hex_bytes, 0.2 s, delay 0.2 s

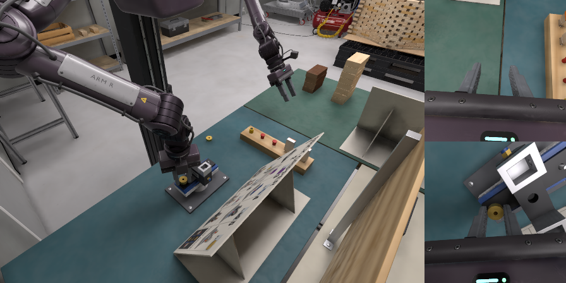R -99 569 437, 0 100 0, 96 0 27, 26. L 318 519 828, 46 77 -45, -69 0 -72, 46. Base. Camera 1455, -1 68 73, 100 2 0

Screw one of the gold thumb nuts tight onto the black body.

7F98027FD8088047F6B05800800800800800800955800800800
